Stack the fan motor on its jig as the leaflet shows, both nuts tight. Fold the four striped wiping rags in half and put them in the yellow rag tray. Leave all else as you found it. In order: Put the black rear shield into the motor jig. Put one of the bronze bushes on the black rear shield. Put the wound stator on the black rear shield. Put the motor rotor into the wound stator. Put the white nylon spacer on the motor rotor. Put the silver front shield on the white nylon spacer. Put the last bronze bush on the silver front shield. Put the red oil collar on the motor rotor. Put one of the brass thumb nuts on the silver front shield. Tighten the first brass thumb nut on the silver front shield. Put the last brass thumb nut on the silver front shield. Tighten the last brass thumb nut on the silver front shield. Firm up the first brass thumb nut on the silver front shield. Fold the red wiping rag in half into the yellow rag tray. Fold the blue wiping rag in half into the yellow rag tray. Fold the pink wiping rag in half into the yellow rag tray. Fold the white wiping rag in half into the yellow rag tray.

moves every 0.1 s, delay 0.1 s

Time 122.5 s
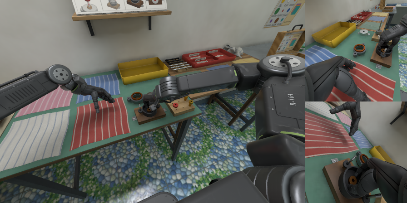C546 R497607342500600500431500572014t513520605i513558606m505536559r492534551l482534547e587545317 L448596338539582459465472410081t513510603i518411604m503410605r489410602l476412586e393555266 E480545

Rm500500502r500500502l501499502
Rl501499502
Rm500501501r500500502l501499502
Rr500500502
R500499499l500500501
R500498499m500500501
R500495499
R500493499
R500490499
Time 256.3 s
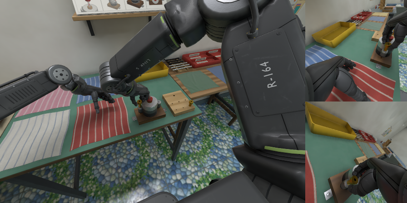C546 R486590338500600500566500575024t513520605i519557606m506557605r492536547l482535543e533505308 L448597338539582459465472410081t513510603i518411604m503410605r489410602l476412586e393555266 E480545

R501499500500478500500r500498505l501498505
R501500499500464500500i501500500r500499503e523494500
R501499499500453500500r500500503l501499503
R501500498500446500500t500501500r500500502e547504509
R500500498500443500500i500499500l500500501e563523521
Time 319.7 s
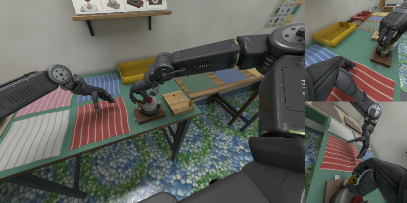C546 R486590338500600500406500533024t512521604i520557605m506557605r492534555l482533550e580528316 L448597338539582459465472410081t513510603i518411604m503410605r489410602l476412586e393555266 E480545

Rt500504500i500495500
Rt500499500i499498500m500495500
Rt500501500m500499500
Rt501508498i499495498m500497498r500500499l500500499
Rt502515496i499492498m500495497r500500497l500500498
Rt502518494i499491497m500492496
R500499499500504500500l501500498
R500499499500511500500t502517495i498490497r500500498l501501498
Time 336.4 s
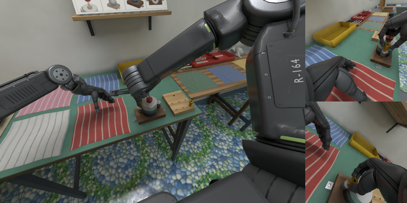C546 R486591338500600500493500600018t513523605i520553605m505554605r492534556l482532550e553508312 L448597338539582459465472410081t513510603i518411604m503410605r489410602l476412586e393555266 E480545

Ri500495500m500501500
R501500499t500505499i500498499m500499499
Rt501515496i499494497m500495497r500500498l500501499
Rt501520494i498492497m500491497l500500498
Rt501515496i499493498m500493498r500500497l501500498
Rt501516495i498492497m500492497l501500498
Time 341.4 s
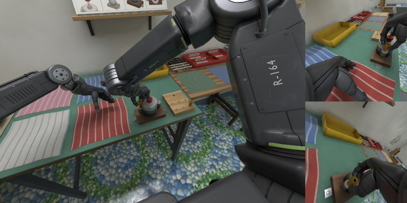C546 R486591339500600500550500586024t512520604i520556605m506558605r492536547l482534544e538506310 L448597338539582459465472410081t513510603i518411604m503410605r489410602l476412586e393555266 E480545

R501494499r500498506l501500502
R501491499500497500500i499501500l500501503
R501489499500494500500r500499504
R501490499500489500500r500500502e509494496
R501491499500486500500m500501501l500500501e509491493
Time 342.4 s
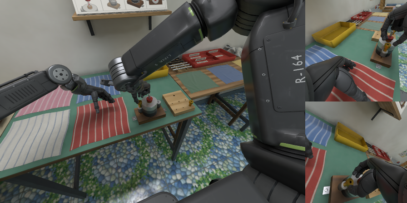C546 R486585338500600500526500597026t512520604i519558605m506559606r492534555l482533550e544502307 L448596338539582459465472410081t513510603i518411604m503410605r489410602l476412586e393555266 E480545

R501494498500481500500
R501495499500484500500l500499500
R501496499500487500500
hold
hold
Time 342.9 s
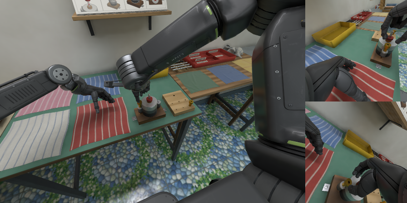C546 R486583338500600500504500600026t512520604i519558605m506559606r492534555l482533550e551502307 L448596338539582459465472410081t513510603i518411604m503410605r489410602l476412586e393555266 E480545

hold
hold
hold
R499504499500492500500t501501500m500498499e506508507
R498509500500485500500t501508499i500497500m499495499r500500499l500500499e514516514
R499510500500479500500t500502500i501500500m500498499r500500501l500501500e523524518
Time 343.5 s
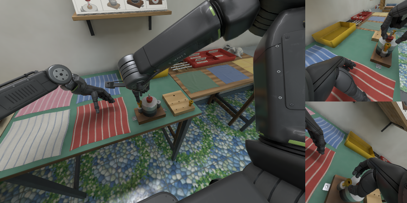C546 R486584338500600500499500600025t513520604i519558605m506558605r492534555l482532550e552502308 L448596338539582459465472410081t513510603i518411604m503410605r489410602l476412586e393555266 E480545

R500509500500477501500t501509498i500496499m500496498r500500499l500501499e528527518
R501506499500476501500t500497501i500501501m500502501r500500501l500500501e528524514
R501505499500475501500i500501501m500502501e528525512
R500505498500475500500e527525511
R501505499501475500500
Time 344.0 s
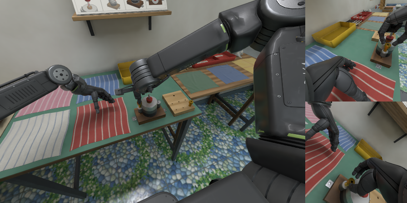C546 R486587338500600500468500595022t513523604i520558606m505557605r492534556l482533550e562511313 L448597338539583459465472410081t513510603i518411604m503410605r489410602l476412586e393555266 E480545

R501505499501476500500
R501504499500477501500
R500505498500483501500
R500505499
R500505499
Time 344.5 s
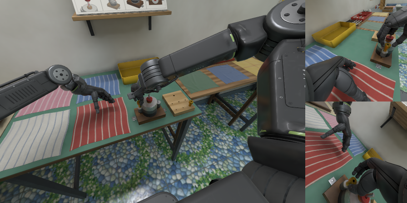C546 R486589338500600500443500582023t513521605i520558606m505557605r492534556l482533551e570518315 L448597338539582459465472410081t513510603i518411604m503410605r489410602l476412586e393555266 E480545

R500504499500498500500
hold
hold
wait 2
Rt500506500i500493500m500495500
hold
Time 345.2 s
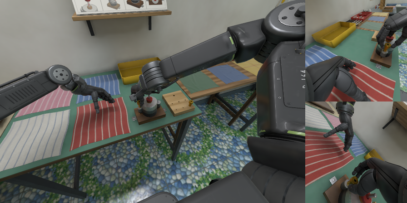C546 R486591338500600500440500580023t513521605i520558606m505557605r492534556l482533551e571519316 L448597338539582459465472410081t513510603i518411604m503410605r489410602l476412586e393555266 E480545

Ri500493500m500495500
Rt500500499i500493500m500499500
Rt500507498i499496499m500497499l500500499
Rt501517495i498492497m499492497r500500498l500500498
Rt502526491i498489495m499488495l501500498
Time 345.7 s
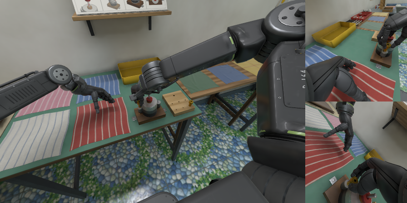C546 R486591338500600500440500580016t513524605i520550606m505554606r492534556l482533550e571519316 L448597338539582459465472410081t513510603i518411604m503410605r489410602l476412586e393555266 E480545

Rt502521493i499491496m499491496r500500497l501500498
Rt502522492i498490496m500490495l501501498
Rt502524491i497490496m500488495r500500498
Rt502526489i497489495m500487494r500500498l500500498
Rt502527488i498488495r500500498l500500498
Rr500500498
Rr500500498l500500498
hold
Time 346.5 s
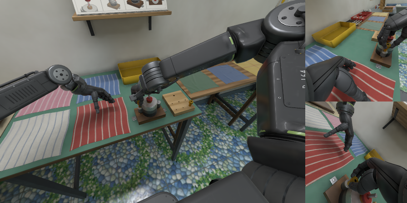C546 R486591338500600500440500580012t513526604i521549605m505553605r492534550l482533545e571519316 L448597338539582459465472410081t513510603i518411604m503410605r489410602l476412586e393555266 E480545

R501499500500503500500r500500498l500501498
R501499500500507500500
R501499500500513500500
R501499500500519500500m499486494r500501499l500501499
R501499500500522500500
R501499501500522500500
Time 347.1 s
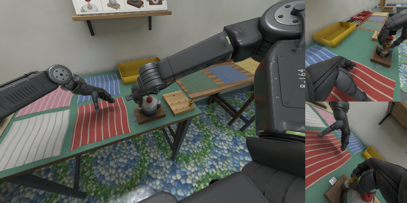C546 R486591338500600500451500587012t512526604i521549605m505554605r492534548l482535543e569518316 L448597338539582459465472410081t513510603i518411604m503410605r489410602l476412586e393555266 E480545

R501499501500517500500
Rt506527489m499485493r499501499
hold
hold
hold
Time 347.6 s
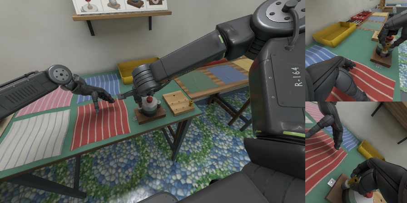C546 R486591338500600500467500594012t510526604i521548605m504554605r491535547l482535543e564517317 L448597338539582459465472410081t513510603i518411604m503410605r489410602l476412586e393555266 E480545

hold
R502499500501504500500
R502499500501508500500t508527488r500501500
R501499501501512500500
R501499501500515500500e486495500
R502499501500515500500
R502499501500513500500
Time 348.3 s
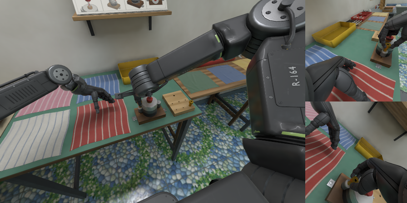C546 R486591338500600500476500597012t510526604i521548605m504554605r491536547l482535543e561516317 L448597338539582459465472410081t513510603i518411604m503410605r489410602l476412586e393555266 E480545

R502499501500509500500
hold
Rt509527488
hold
hold
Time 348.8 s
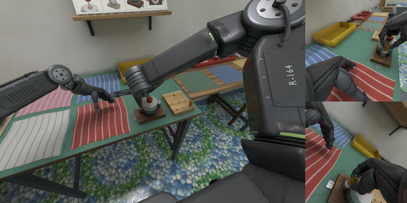C546 R486591338500600500487500599012t510526604i521548605m504554605r491536547l482535543e559515317 L448597338539582459465472410081t513510603i518411604m503410605r489410602l476412586e393555266 E480545

R502499500500504500500
R502499500500508500500
R502499500500513500500
R502499501501516500500t509527488i496488495m500485492e482492497
R501499500501516500500e480489495
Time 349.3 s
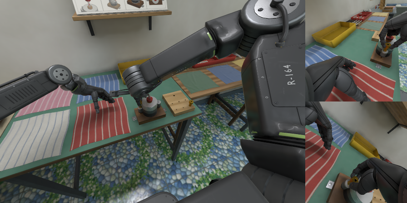C546 R486591338500600500493500600012t513526604i521548605m504553605r491536547l482535543e557515317 L448597338539582459465472410081t513510603i518411604m503410605r489410602l476412586e393555266 E480545

R501499500501515500500e481487493
R502499500
R503499500500506500500t501523490m502485493
Rt494510495m502488495
hold
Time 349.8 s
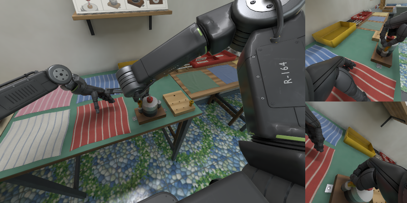C546 R486591339500600500509500600000t522542599i519546604m503551604r491536547l482535543e552511314 L448597338540582459465472410081t513510603i518411604m503410605r489410602l476412586e393555265 E480545

Rt494510495i499490496
Ri499489496m498488495
R503498496500501500500t494511495
R503498496500504500500e495497498
R503499496500507500500m500487495e490493496
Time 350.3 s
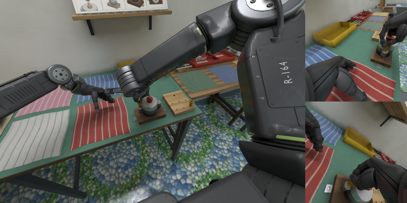C546 R486591338500600500510500599000t523542599i521546605m505551605r491536547l482535543e551511314 L448596337539582459465472410081t513510603i518411604m503410605r489410602l476412586e393554265 E480545

R503499497500512500500t493512494i496487494m500487494e483489492
R503499497500515500500e478487490
R503499497500516500500m499486493e478488489
R503499496500514500500e481490491
R503499496500510500500e486494494
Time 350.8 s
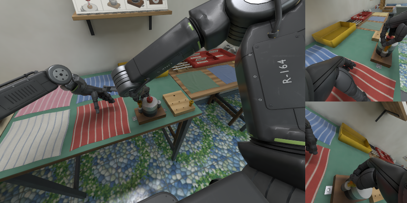C546 R486591339500600500524499597000t523543600i519547605m504551605r491536547l482535543e545507311 L448597337539582459465472410081t513510603i518411604m503410605r489410602l476412586e393555265 E480545

Re492497497
hold
hold
hold
R503498496t493509496i499488495m500487494
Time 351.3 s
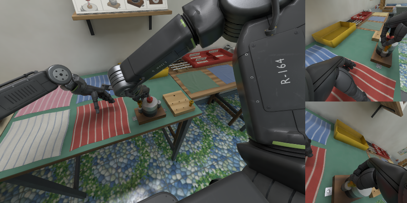C546 R486591338500600501532499595000t523542600i519547605m504551605r491536547l482535543e542505309 L448597337539582459465472410081t513510603i518411604m503410605r489410602l476412586e393555265 E480545

R503497496t492504499i500490497m500490496
R503495496t492501500i500492498m500491497
R503493496t491499501i499493498m500493497
R503492496t491497501i498494498
R503491496t491496501i499496498m500494497
Rt491496502
Rt491496502i499497499m500495498r500500501l500500501
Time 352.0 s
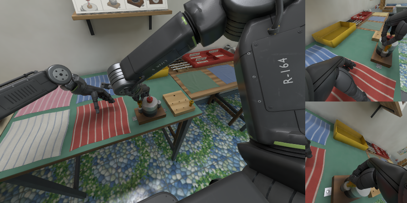C546 R486589338500600500533499595000t523540601i520546606m505552606r491536547l482535543e543505309 L448597337539582459465472410081t513510603i518411604m503410605r489410602l476412586e393554265 E480545

Ri499497499
Rt492497501r500499502l500499502
hold
hold
R501499498499496500500i500498499m500497499r500500501l501500501
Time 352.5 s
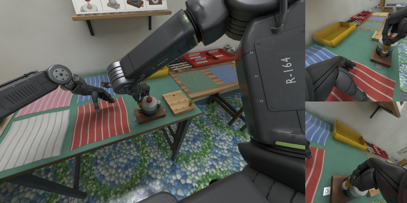C546 R486588339500600501533499595000t514535603i520546605m505551606r491535549l481534544e543504309 L448597338539582459465472410081t513510603i518411604m503410605r489410602l476412586e393555265 E480545

R501498498499492500500t499496501i500501500m501500499r500500502l501500501
R500497498500487500500t499490501i500508500m501504499r500499504l501499503
R500495498500482501500t499486501i500512500m500508499r500500503l500500503
R500495499500479500500t500488501i500511500r500501503
R501495500500478500500r500500502l500500501
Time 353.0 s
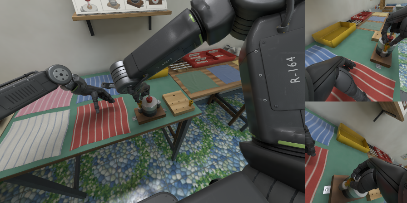C546 R486587338501600500524500597008t513530604i520549605m505552605r492534552l482534547e546504309 L448597338539582459465472410081t513510603i518411604m503410605r489410602l476412586e393555266 E480545

R501495499500477500500l500500501
R501494499500478501500
R501495499500481501500r500499501l500500501e523509505
R501496499500485500500e520511507
hold
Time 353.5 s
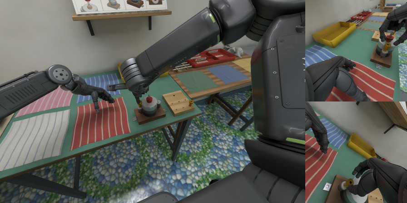C546 R486585338500600500493500600026t513520605i520558605m505559605r492534555l482534549e555505310 L448597338539582459465472410081t513510603i518411604m503410605r489410602l476412586e393555266 E480545

R501499499500495500500l500499501
R500499499
R500499499
hold
Rl501500500
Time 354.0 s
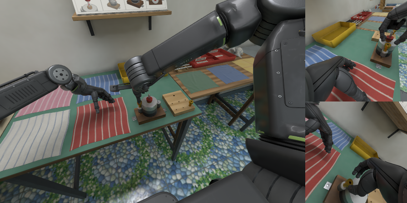C546 R486585338500600500484500599026t513520605i520558605m505559605r492534555l482533550e558507311 L448597338539582459465472410081t513510603i518411604m503410605r489410602l476412586e393555266 E480545

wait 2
R501491499t500498500i500503500m500503501
R503481500
R510470501500501500500i500502500
R519464503500502500500
R531470506500503500500t500499500
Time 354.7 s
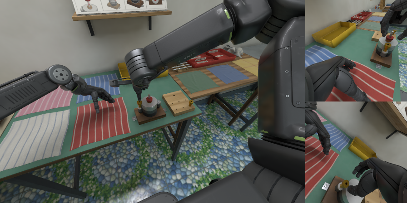C546 R487579339500600500485500599030t512518605i520561605m505561606r492534555l482533550e560506310 L448597338539582459465472410081t513510603i518411604m503410605r489410602l476412586e393555266 E480545

R541479508500504500500
R548489510500505500500e545506488
R552495511500505500500e546510487
R553499511500505500500
R553502510500505499500
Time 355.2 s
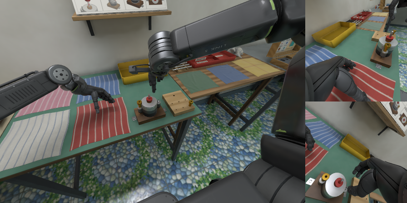C546 R503573343499600500490500600031t512518605i520561605m505561606r492534555l482533550e576506305 L448597338539582459465472410081t513510603i518411604m503410605r489410602l476412586e393555266 E480545

R553506510500505499500e547530491
R552511509500504499500e547536492
R551516509500504499500
R550520509500504500500e542543490
R549522509e540546487
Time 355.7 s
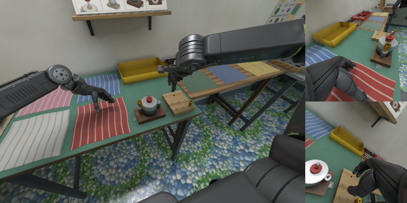C546 R523576347500600500496500600031t512518605i520561605m505561606r492534555l482533550e595517301 L448597338539582459465472410081t513510603i518411604m503410605r489410602l476412586e392555266 E480545

R548523508500503500500e537552486
R548524508500503499500e534554484
R546526507500503499500e530553482
R541531507500503499500e525548482
R534536505500503499500e519541484
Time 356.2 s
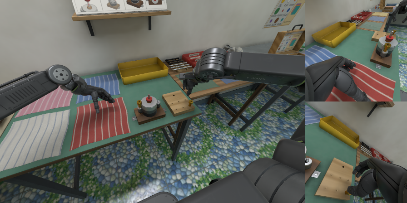C546 R542585351499600500500500600031t512518605i520561605m505561606r492534555l482533550e610537295 L448597338539583459465472410081t513510603i518411604m503410605r489410602l476412586e392555266 E480545

R523535503e511530490
R512530501e505519496
R505519500
hold
hold
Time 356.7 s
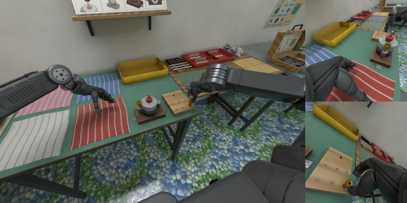C546 R549597352500600500502500600031t512518605i520561605m505561606r492534555l482533550e615549290 L448597338539583459465472410081t513510603i518411604m503410605r489410602l476412586e392555266 E480545

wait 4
R499499498
hold
hold
R499499499
hold
hold
hold
R500502499
R500505499
